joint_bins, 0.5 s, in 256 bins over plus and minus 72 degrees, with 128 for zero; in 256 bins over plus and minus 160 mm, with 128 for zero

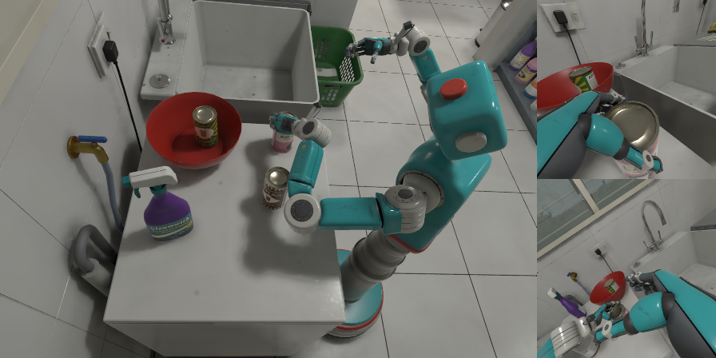R joints 70 50 -23 109 -83 59 -96, 376 -86 1134, -6 99 -13, 99 4 -12, 63, tips 10 -8 81, 14 69 82, 3 70 83, -8 70 80, -19 69 68. L joints 73 47 -60 116 35 -71 108, 443 89 958, 39 -57 -73, -86 -50 -6, 63, tips 10 13 79, 14 -68 82, 3 -66 83, -9 -64 80, -18 -65 69. Torso joints 296. Camera 68 644 1676, 32 -44 -84, -71 -69 10

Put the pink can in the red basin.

128 128 128 128 128 128 128 255 128 128 128 128 128 128 128 128 128 128 128 128 128 128 128 132 127 130 127 132 125 126 181 128 113 131 128 139 129 128 135 128 129 131 129 128 131 129 128
